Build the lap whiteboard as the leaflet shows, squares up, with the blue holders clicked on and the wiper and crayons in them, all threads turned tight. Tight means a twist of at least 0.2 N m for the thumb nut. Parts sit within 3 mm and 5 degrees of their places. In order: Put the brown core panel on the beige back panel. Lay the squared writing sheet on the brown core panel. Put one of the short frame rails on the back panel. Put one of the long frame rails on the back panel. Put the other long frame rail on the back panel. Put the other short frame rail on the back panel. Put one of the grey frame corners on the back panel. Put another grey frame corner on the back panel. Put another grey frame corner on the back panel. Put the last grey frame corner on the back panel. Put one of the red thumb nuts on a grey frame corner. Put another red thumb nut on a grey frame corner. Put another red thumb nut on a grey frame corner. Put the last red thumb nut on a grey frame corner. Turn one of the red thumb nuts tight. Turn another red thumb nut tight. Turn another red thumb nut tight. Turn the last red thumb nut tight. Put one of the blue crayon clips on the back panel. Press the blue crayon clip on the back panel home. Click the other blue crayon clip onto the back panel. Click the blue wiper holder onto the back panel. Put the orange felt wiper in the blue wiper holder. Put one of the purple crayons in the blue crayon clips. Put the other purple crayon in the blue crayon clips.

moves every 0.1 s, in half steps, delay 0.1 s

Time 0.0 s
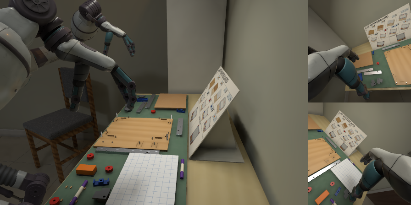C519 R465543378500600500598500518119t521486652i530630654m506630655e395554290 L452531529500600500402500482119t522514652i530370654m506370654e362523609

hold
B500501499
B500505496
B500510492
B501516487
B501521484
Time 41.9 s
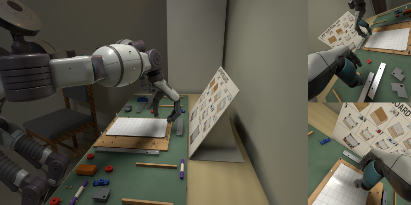C519 R507591465472596504595528485040t521528653i530588654m506588655e421524379 L487582539500600500434500575040t521472653i530412654m505412654e402543649

R531504508498500486500t501504500i500496500m500496500
R552506513497500476500m500496500
R567508517496500470500t500506499m500498499
R569518516496500468500t500499500i500500501m500499500
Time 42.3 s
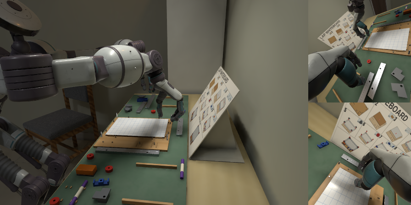C519 R515591467484599502597517485033t522531653i530585654m506584655e423525382 L487582539500600500434500575040t521472653i530412654m505412654e402543649

R559524516496500472500t500501500i500499500m500499500
R538526509499500482500t501510498i500492498m500496499
R517522504501500490500t500499500i500499499m500499500
R504514499t500498500i500501500m500501500
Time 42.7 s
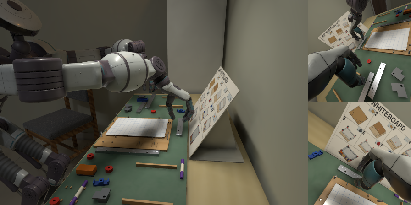C519 R526596469499600500599501485024t522537652i530580654m506582654e425529385 L487582539500600500434500575040t521472653i530412654m505412654e402543649

R500506500t499495502
hold
hold
hold
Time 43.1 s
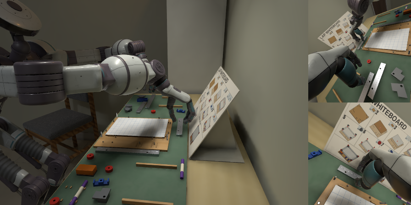C519 R526597469500600500599500485031t521532654i530583654m506584654e425529385 L487582539500600500434500575040t521472653i530412654m505412654e402543649

hold
R502508500 L502508516500486500500t500497500i500501500m500502500
R502518498 L503520534500468500500t500496500i500504500m500504500
R502528498e503504504 L506534558500444500500t500496500m500504500
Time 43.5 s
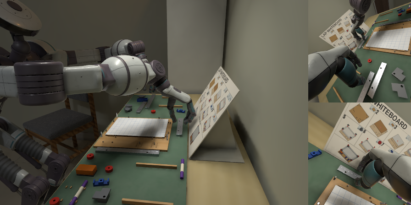C519 R526599469500600500599500485031t521532654i530583654m506584654e425530385 L488584542499600500426500568037t521470653i530413654m505413655e400543650

R500530500e503506504 L508544572500428500500t500499500i499500500m500501500
R500524500e505510505 L507552576502426498500t500493498i500503499m500502499
R500518500 L506556568502434498500t500499500i500501500m500501500
R502510500 L504546544502456498500t500497499i500502500
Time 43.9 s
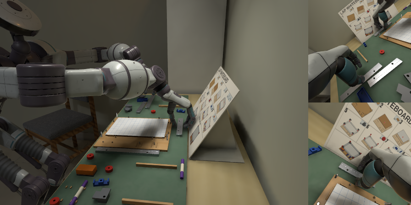C519 R526604469500600500599500485031t521532654i530583654m506584654e425532386 L489594557500600500403500525029t521465652i530416654m505416654e392544655

R500504500 L503532520502478500500t501493499i500504500m500503500
Rt500500499 L503518506t500502500i500500501m501500500
L502510502500498500500m500499500
hold
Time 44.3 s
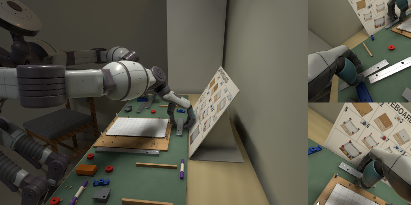C519 R526604469500600501599500485031t521532653i530583654m506584654e425532386 L489599559500600500401500515028t522465653i530417655m506417654e391546655

hold
hold
R500504500t500503500i500499500m500499500 L500518500502500500500
Rt501507499i500496499m500498499 L500536502
R502506500t501511498i500493499m500497499 L500542502e502504498
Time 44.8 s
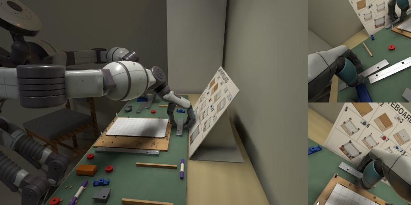C519 R526604469500600501599500485031t521532653i530584654m506584654e425532385 L489601560500600500401500515031t521467653i530416655m506416654e391547655

R502506500i500494499m500497499 L502530500
Rt500497501i500504501m500502501 L502516500
L502508500
Rt500494501i500506501 L500504500
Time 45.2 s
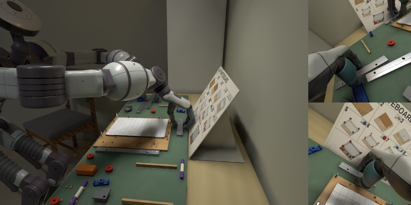C519 R526604469500600501599500485024t522536652i530580654m506582654e425532386 L489606560500600500401500515031t521468653i530417655m506416654e391547655

Rt499494501i500505501 L500504500
R500506500498500500500t499498501i500501501m500498500 Lt500499500i500503499m500502500
Rt500503500i500497500m500495500 Lt500496501i500506500m500505500
Ri500496500
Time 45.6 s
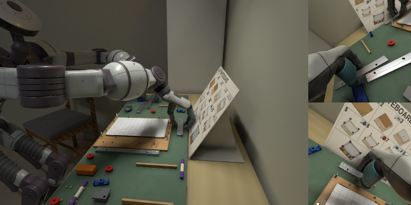C519 R527604469500600500599500485027t522535653i530582655m506582654e425532386 L489606560500600500401500515029t521467653i530418655m506418654e391547655

Rt500505500i500495500m500495500 Lt500496500m500505500
Ri500495500m500495500 Lt500494500i500506500m500505500
Rt500499500i500494500m500500499 Lt500493499i500502499m500505500
Ri500493500m500501500 Lt500496499i500503499m500500499
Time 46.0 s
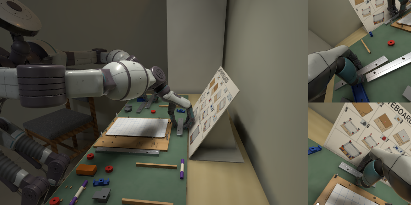C519 R527604469500600500599500485022t522536654i530579655m506578655e425532386 L489606560500600500401500515022t521465654i530423655m505423655e391547655

Rt500503499i500498499m500498499 Lt501493498i500505498m500501499
Rt500509498i500496498m500496499 Lt501489497i500507498m500502498
Rt501513498i500494498m500495499 Lt501488497i500508498
R500506500t501513497i500493498 Lt501487497m501503499
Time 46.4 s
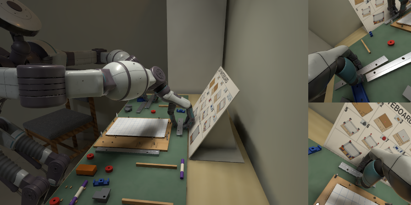C519 R526604469500600500599500485021t522536653i530578655m506578654e425532386 L489606560500600501401499515021t521464653i530424655m505423654e391547655

R502502500 L502500500t501488497
R502498500 L502496500
R502492500m500496498 L502490500m500503499
R500486500 L500484500
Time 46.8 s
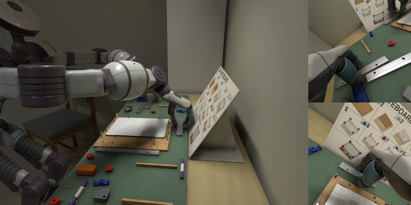C519 R527604469500600500599500485020t522537653i530578655m506578655e425531386 L489605560500600500401500515020t521464653i530423655m506422654e391547655

R498486500 L500486500
hold
hold
R502500500
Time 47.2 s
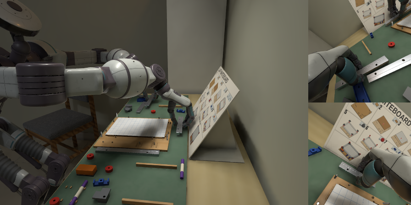C519 R526602469500600500599500485020t522537653i530578655m505578654e425531386 L489603560500600500401500515020t521464653i530423655m506422654e391546655

L500500500
hold
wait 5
R500496500
R500492500
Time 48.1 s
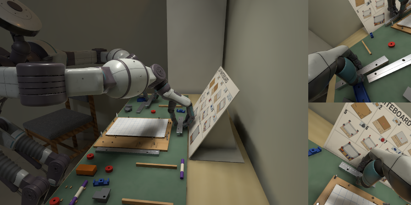C519 R527602469500600500599500485020t522537653i530578655m505578654e425530386 L489603560500600500401500515020t521464653i530423655m506422654e391546655

R500482500
R496470501
R482450501
R458440504
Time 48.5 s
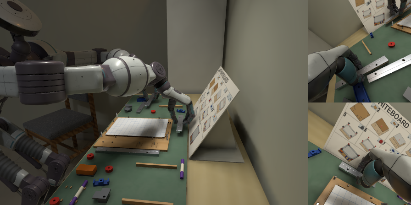C519 R526597469500600500599500485020t522537653i530578655m505578654e424527385 L490603560500600500401500515020t521464653i530423655m506422654e391546655

R420454505
R388478506
R370496506e465484450
R368500507e465482454
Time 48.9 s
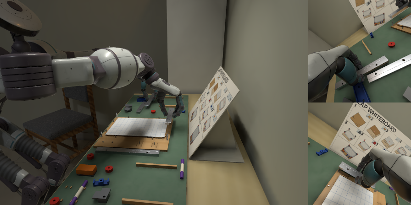C519 R508589470501600500599499485020t522537653i530578655m505578654e418523375 L489603560500600500401500515020t521464653i530423655m506422654e391546655

R368502507
R368502507
R366502507499498504500
R366502509e479490477
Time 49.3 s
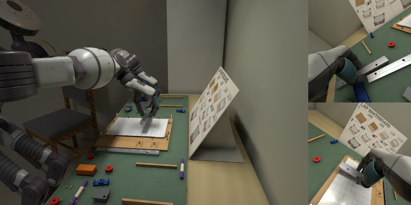C519 R481589471502600500599498485020t522537653i530578655m505578654e411521367 L489603560500600500401500515020t521464653i530423655m506422654e391546655

R366502509e481488478
R370504508e486492484
R386516506e492502489
R408534505e502514500
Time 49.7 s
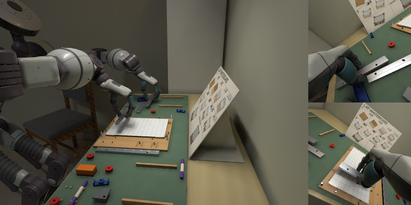C519 R455590473502600500599498486020t522537653i530578655m505578654e408520364 L489603560500600500401500515020t521464653i530423655m506422654e391546655

R446540504499500504500
R478534501
R494522501
R498512500 Lt502488497
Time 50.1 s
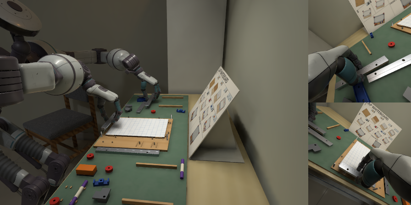C519 R445597473500600499599500486020t522537653i530578655m505578654e409524364 L490603560500600500401500515020t521464653i530423655m506422654e391546655

hold
hold
hold
R500512500
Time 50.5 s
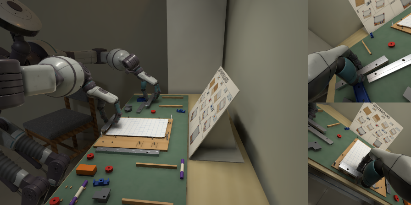C519 R445598473500600499599500486020t522537653i530578655m505578654e409524364 L489603560500600500401500515020t522464653i530423655m506422654e391546655

R500520500502498502500
R500518500
hold
hold
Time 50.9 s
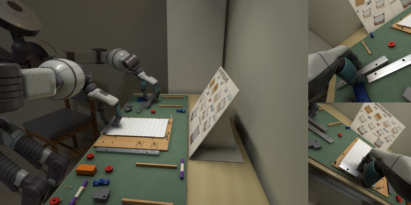C519 R445600474499600500599501487020t522537653i530578655m505578654e409526363 L489603560500600500401500515020t522464653i530423655m506422654e391546655

hold
Rt500506499i500496499m500498499
Rt501500500i500499500m500499500
Rt500499500i500501500m500501500
hold
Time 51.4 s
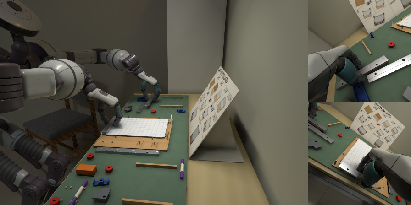C519 R445600474499600500599501486022t522536654i530578655m505578654e409526363 L489603560500600500401500515020t522464653i530423655m506422654e392546655

Rt500500499i500502500m500502500
Rt500499500i500502500m500502500
Rt500496500i500506500m500504500
R500500500i500507500
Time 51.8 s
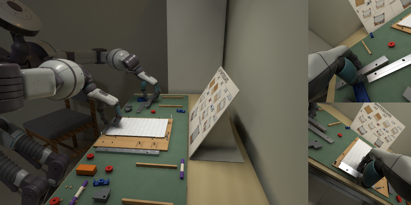C519 R445600474499600500599501487024t522535653i530578654m505580654e409526363 L489603560500600500401500515020t522464653i530423655m506422654e391546655

R500486500i500507501
R500468500i500505501m500501500
R500442500i500501500m500501500
R501422496i500499500e485450492
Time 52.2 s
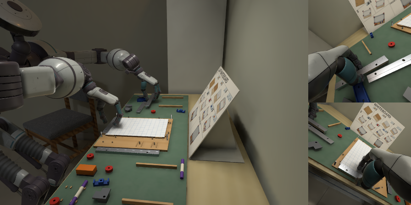C519 R445596474499600500599501487032t522532653i530586655m505583654e408523363 L490603560500600500401500515020t522464653i530423655m506422654e392546655

R508414469500492500500i500498500e456450464
R517420437500484500500e419464431 Le500496500
R525450406502478500500e387494403
R528484385502474500500t499501500e373522401
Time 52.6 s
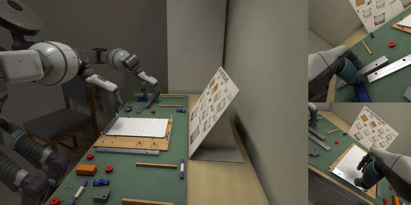C519 R447580466499600500600501494032t522532653i530584655m505583654e393516351 L490603560500600500401500515020t522464653i530423655m506422654e391546655

R531498376500472500500
R531500374500472500500
R529500377502472498500
R531500376502472498500e384528448 Le500502500
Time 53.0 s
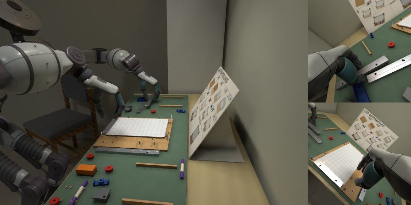C519 R453579441499600500599501514031t521533653i530584655m505583654e367523334 L489603560500600500401500515020t522464653i530423655m506422654e391546655

R531502376502472500500e399524460
R531500376500472500500e415522470
R531500376500472498500e426520476
R530500385500472498500e445516486
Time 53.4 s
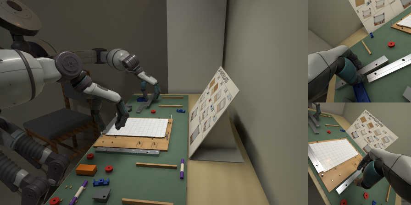C519 R459579415499600500594501534031t521533653i530584655m505583654e348528328 L489603560500600500401500515020t522464653i530423655m506422654e391546655

R521500418500480500500e466510491
R510500456500490500500e485504496
R505502481e494504499
R506502485498498500500e496506499
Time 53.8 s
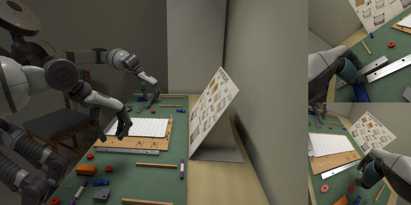C519 R462579401500600501589500545030t521533653i530584655m505583654e344529327 L489603560500600501401500515020t522464653i530423655m506422654e391546655

R504502485e500506500
R502502486e494488499 Le500498500
R502500484498502498500e490468501 Le500498500
R500498486e490466501
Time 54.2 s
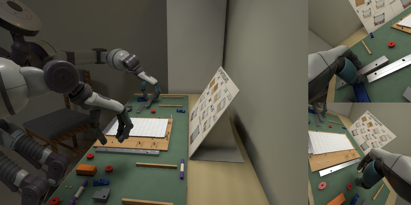C519 R463580398499600500589500545030t521533653i530584655m505583654e343527327 L490603560500600501401500515020t522464653i530423655m506422654e392546655

hold
hold
hold
hold
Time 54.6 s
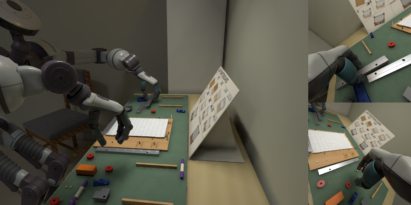C519 R463580396500600499589500545030t521533653i530584655m505583654e342525327 L489603560500600500401500515020t522464653i530423655m506422654e391546655

hold
hold
hold
Re500514498
Re502522498
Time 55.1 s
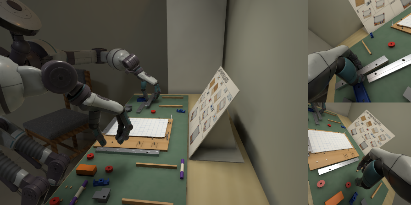C519 R463579396500600499589500545030t521533653i530584655m505583654e342526327 L489603560500600500401500515020t522464653i530423655m506422654e391546655

Re502526498 Le500502500
Re502522500
R500500500e502522500 Le500502500
Re502522500
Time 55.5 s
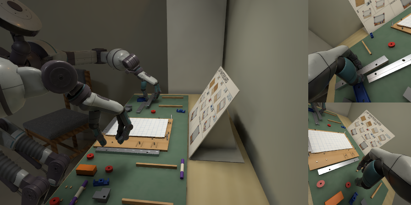C519 R463580396500600499589500545030t521533653i530584655m505583654e342531326 L489603560500600500401500515020t522464653i530423655m506422654e392547655

Re504520501
hold
Re504520501
hold
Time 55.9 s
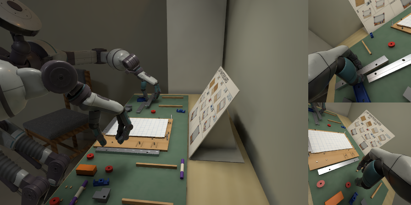C519 R463579396500600499589500545030t521533653i530584655m505583654e343534326 L489603560500600501401500515020t522464653i530423655m506422654e391546655

hold
hold
hold
hold
hold
